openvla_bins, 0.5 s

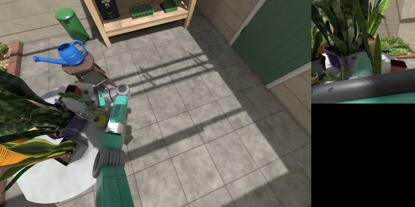R -396 -17 556, -97 20 -16, -23 -96 15, 0. Camera 1221, 0 -36 -93

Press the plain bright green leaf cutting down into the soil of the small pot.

128 127 126 128 128 128 0
